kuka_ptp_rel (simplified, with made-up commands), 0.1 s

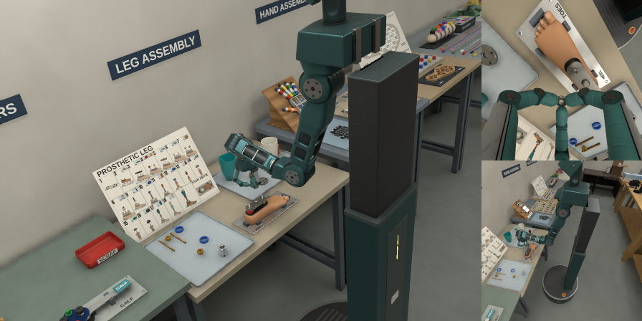R joints -9 11 97 -40 -97 -109, 458 -11 130, 1 0 -100, -33 95 -1, 14, tips 0 -16 136, 13 8 136, -13 7 136. Torso joints 745. Base. Camera -663 991 1119, 66 -57 -50, -71 -70 -14

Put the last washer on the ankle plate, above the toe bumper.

PTP_REL {A1 0.02, A2 0.15, A3 -0.30, A4 0.02, A5 0.09, A6 0.05}
GRIP(0.0)
SET_base({forward -13.6, left 0.0, turn_left 0.00})
